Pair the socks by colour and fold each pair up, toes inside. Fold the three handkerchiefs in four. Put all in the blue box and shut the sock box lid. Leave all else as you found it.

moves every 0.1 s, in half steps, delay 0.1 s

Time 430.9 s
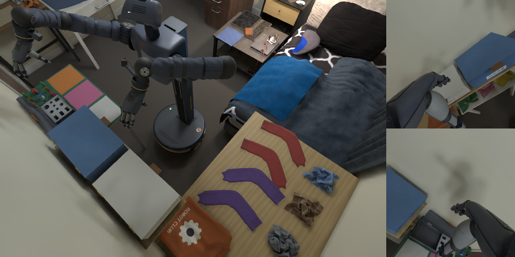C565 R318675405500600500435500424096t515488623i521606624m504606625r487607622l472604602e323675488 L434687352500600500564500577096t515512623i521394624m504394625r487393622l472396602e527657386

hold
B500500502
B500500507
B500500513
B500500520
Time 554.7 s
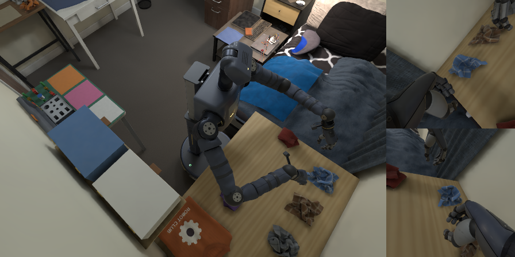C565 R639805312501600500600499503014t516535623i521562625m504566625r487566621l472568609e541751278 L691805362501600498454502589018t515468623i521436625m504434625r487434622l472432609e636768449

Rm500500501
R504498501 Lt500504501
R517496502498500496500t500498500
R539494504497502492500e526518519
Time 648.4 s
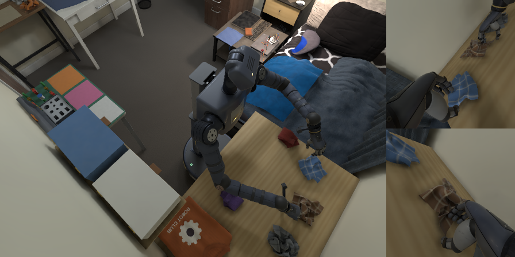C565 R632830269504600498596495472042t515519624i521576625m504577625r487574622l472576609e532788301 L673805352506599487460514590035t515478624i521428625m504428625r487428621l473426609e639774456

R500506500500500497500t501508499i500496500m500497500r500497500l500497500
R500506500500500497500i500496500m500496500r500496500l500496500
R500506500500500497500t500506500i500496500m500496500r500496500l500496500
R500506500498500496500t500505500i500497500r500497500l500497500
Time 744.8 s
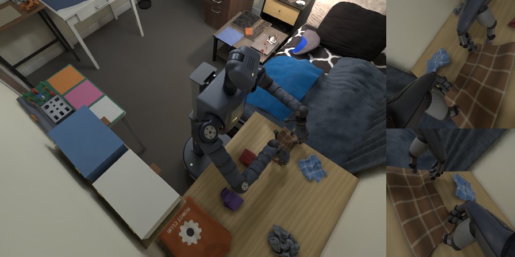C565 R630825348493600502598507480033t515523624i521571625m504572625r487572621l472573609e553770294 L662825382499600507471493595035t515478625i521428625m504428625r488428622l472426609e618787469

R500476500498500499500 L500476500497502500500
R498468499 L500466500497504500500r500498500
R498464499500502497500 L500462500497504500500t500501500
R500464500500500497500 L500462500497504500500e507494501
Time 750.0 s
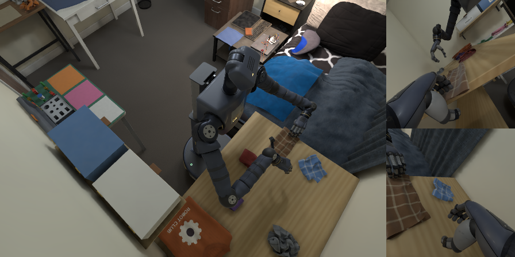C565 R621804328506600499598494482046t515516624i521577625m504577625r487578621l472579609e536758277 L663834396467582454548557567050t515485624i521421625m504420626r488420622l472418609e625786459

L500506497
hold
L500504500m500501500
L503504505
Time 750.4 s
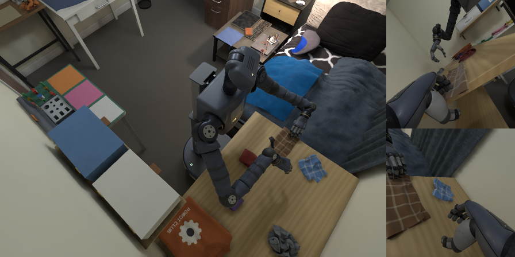C565 R621804329506600499598494482046t515516624i521577625m504577625r487578621l472579609e536758277 L663835396467582454548557566051t515485624i521420625m504419625r488420622l472418609e625786459

L506502511m500502500
L510502513
L510502513i500502501
L506502508m500504500
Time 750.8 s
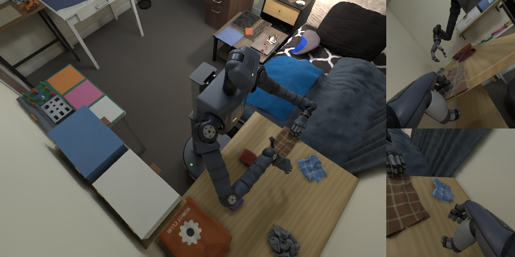C565 R621804328506600499598494482046t515516624i521577625m504577625r487578621l472579609e536758277 L664835398466582453548557566052t515486624i521419625m504419626r488420622l472418609e626786459

Li500503500m500504499
hold
Lm500504499
hold
Lt500497500i500505500m500505500r500503500l500503500
L498500499t500492499i500505499m500502500r500505500l500505500
L497498497t500497500i500504500m500503500r500503500l500503500
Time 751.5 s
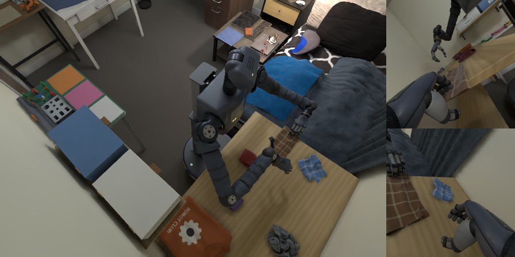C565 R621804328506600499598494482046t515516624i521577625m504577625r487578621l472579609e536758277 L665835398466582453548557566046t515482624i521422626m504421625r488423622l472421609e627785459

L497498497t500497500i500505500m500505500r500503500l500503500
L498498496t500497500i500503500m500501500r500503500l500504500
L497498495t501485497i500508499m500504499r500504500
L497496495t500496500i500506500m500505500r500505500l500505500
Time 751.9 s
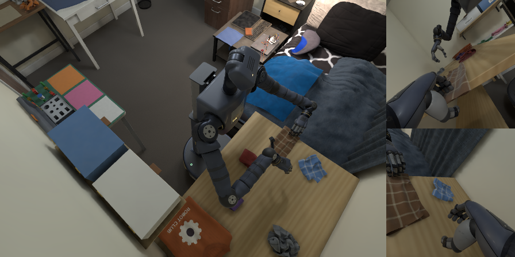C565 R621804329506600499598494482046t515516624i521577625m504577625r487578621l472579609e536758277 L664834397467582454548557566039t515478624i521425625m504424625r488426622l472425609e626786459

L497496497t500499501r500505500l500505500
L497496497t499501501i500505500m500504500r500505500l500505500
L498496499t500498501i500506500m500505500r500505500l500504500
L498494499t500496500i500506500m500505500r500505500l500505500
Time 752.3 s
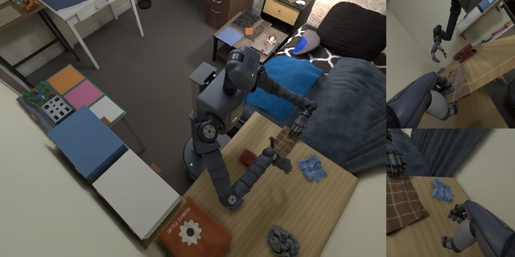C565 R622804329506600499598494482046t515516624i521577625m504577625r487578621l472579609e536758277 L664833397467582454548557566028t515474624i521431626m504430625r488433622l472431609e625786460

L500492500t500496500i500506500m500505500r500505500l500505500
L500492500t500495500i500506500m500505500r500505500l501505500
L500486500t500496500i500506500m500505500r500505500l501505500
L500482497t500496500i500506500m500505500r500505500l500505500
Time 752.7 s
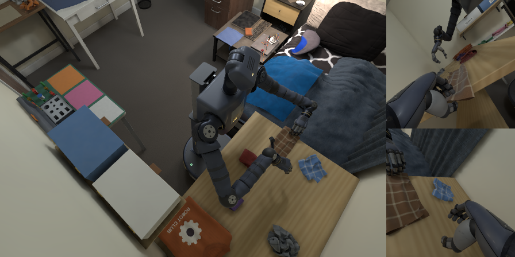C565 R622804329506600499598494482046t515516624i521577625m504577625r487578621l472579609e536758277 L663832397467582454548557566016t515468625i521439626m504436625r488439622l472437609e625786460

L498488499t500495500i500507500m500505500r500505500l500505500
L498496499t500495500i500507500m500505500r500505500l500505500
Lt500495500i500507499m500505500r500505500l500505500
Lt500495500i500507498m500505500r500506500l500505500
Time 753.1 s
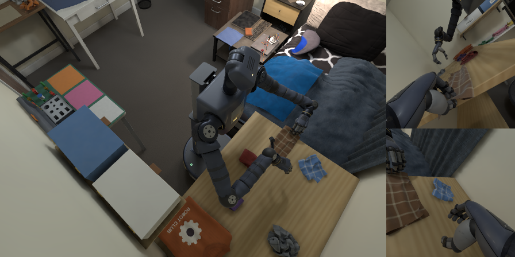C565 R621804329506600499598494482046t515516624i521577625m504577625r487578621l472579609e536758277 L663829396467582454548557566004t515463625i521446626m504443625r488446622l472444609e625786461

Lt500494500i500506498m500505500r500506500l500505500
Lt500493500m500505500r500505500l500505500
Lt500492499m500505500
Lt500497498i499501499m500506499
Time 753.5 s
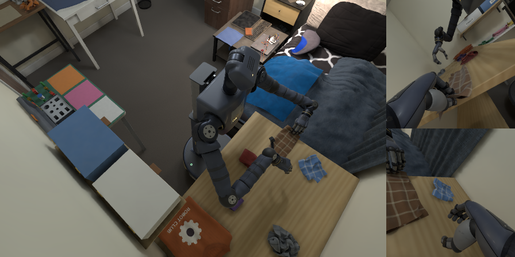C565 R621804329506600499598494482046t515516624i521577625m504577625r487578621l472579609e536758277 L663829396467582454548557566000t515461626i522448626m504448626r487453622l472450609e625786461

Lt502483494i498508497m500504498
Lt503470488i498515494m501506496
Lt505461481i498520491m501508494
Lt505462481
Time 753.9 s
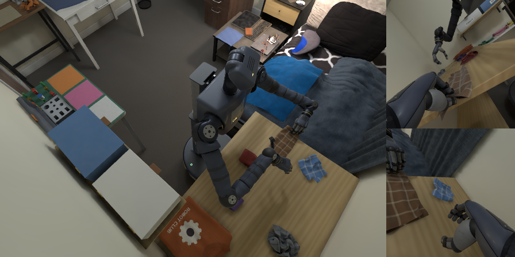C565 R621804329506600499598494482046t515516624i521577625m504577625r487578621l472579609e536758277 L663829396467582454548557566000t515459625i522448626m504449626r487453622l472451609e625786461

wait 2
Li498521490
L500498500
L498490499504500498500
L497480497505500497500
L494474495507502495500
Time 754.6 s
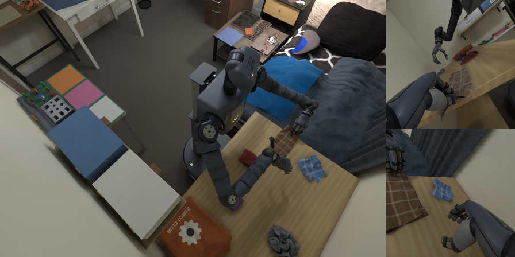C565 R622804328506600499598494482046t515516624i521577625m504577625r487578621l472579609e536758277 L663828396467583455549555567000t514459625i521448626m504448626r487453622l472451609e625785462

L492470491507502495500
L491468489508500494500
L489468488508500494500
L488470487508502494500
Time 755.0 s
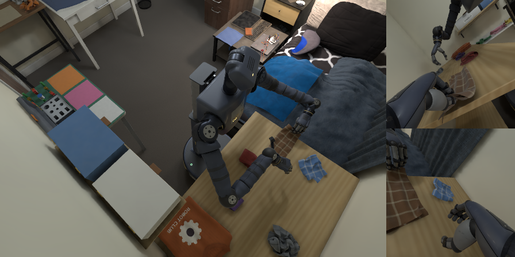C565 R622804328506600499598494482046t515516624i521577625m504577625r487578621l472579609e536758277 L662822394471587461552549570000t514459625i521448626m504448626r487453622l472451609e624784465

L486470483511502491500
L481470479513502490500e507486514
L477470475513502490500
L474470469513502488500
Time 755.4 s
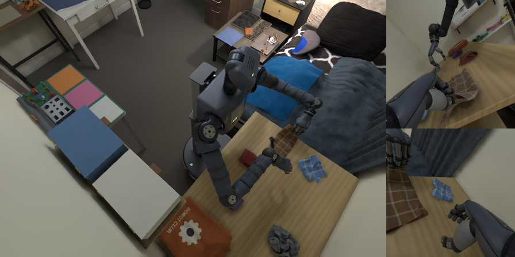C565 R622804328506600499598494482046t515516624i521577625m504577625r487578621l472579609e536758277 L658815391476592469556539573000t514459625i521447626m504448626r488453622l472451609e625782468

L472472465515502489500
L469476463515502489500
L469480460516502487500
L467488461516504487500
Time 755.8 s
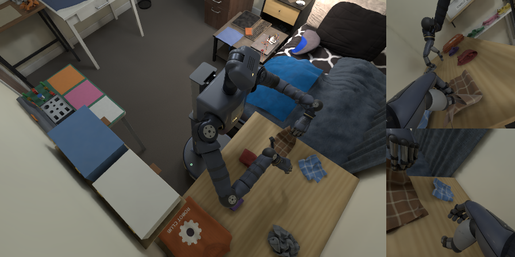C565 R622804329506600499598494482046t515516624i521577625m504577625r487578621l472579609e536758277 L651809382486597483560522576000t514458625i521447626m504448626r488453622l472451609e627781467

L468496464516504487500
L468506464517504486500
L469514465517502483500
L469518465516504485500
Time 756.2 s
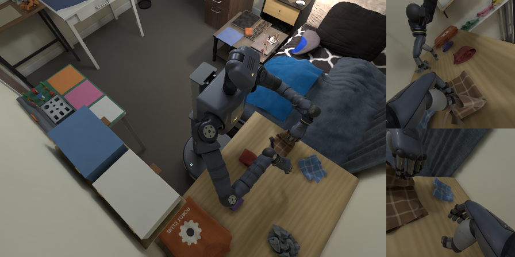C565 R622804329506600499598494482046t515516624i521577625m504577625r487578621l472579609e536758277 L646810376495600495564507577000t514458625i521447626m504448626r488453622l472451609e630781462

L472520468516504487500
L475522471515502489500
L477524475511502491500
L480524480507502492500
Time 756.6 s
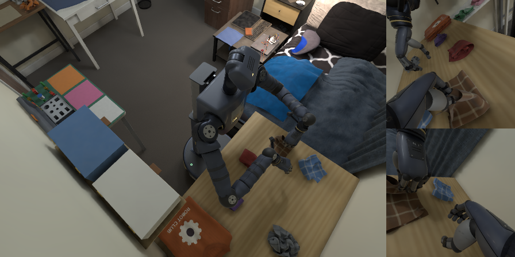C565 R622804328506600499598494482046t515516624i521577625m504577625r487578621l472579609e536758277 L640815369505600506566492575000t514458625i521447626m504448626r488453622l472451609e631783455

R500500500 L483524483507502492500
L485522484505500494500
L486522485504500495500
L489520488505502497500
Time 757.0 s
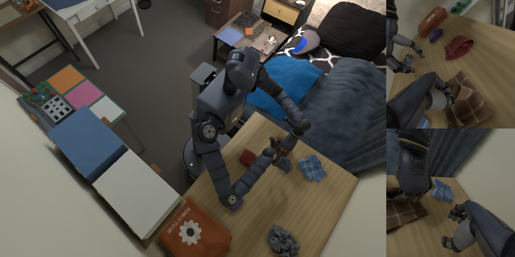C565 R622804328506600499598494482046t515516624i521577625m504577625r487578621l472579609e536758277 L636821365510599511566485574000t514458625i521447626m504448626r488453622l472451609e630785450

L492514491504502495500
hold
L498502499
hold
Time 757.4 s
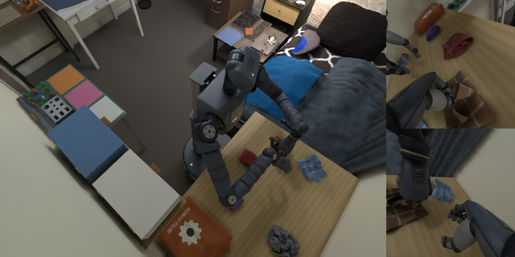C565 R622804328506600499598494482046t515516624i521577625m504577625r487578621l472579609e536758277 L635823364512598513566482573000t514458625i521447626m504448626r487453622l472451609e630786448

hold
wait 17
L498500499503504500500
L497500497503512500500
L494498495501516498500
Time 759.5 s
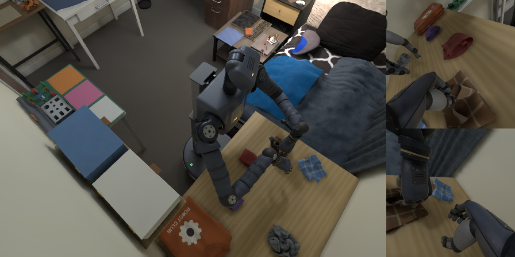C565 R622804328506600499598494482046t515516624i521577625m504577625r487578621l472579609e536758277 L635823364513598514568481571000t514458625i521447626m504448626r487453622l472451609e630786447

L494498495501520498500
L494500492501522498500
L492500493503524497500
L492498493501526496500
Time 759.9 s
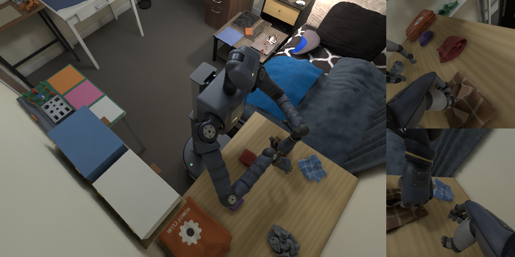C565 R622804328506600499598494482046t515516624i521577625m504577625r487578621l472579609e536758277 L634823363515598512576480561000t514458625i521447626m504448626r487453622l472451609e632785444

L491498492500526497500
L491500492501526498500
L494500492503526497500
L495500493503524497500
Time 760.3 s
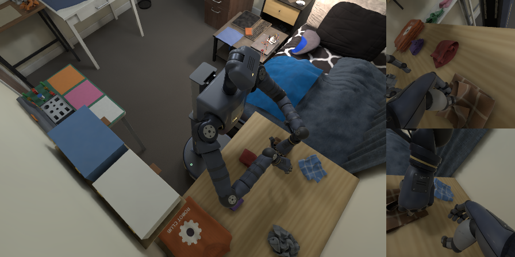C565 R622804328506600499598494482046t515516624i521577625m504577625r487578621l472579609e536758277 L632822361520598510587478545000t514458625i521447626m504448626r487453622l472451609e633784440

L494498495501520498500
L494498495501518498500
L495498496501514498500
L497500497
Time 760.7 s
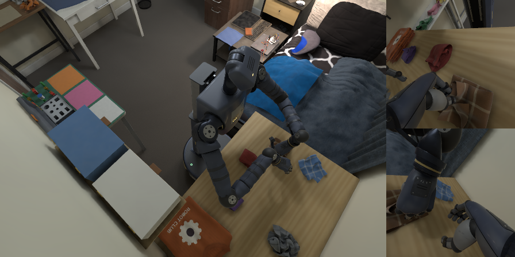C565 R622804328506600499598494482046t515516624i521577625m504577625r487578621l472579609e536758277 L632822360523597508592476530000t514458625i521447626m504448626r487453622l472451609e635783436

L498500499500502500500
L500500500
hold
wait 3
L494498500t505466483i498521491
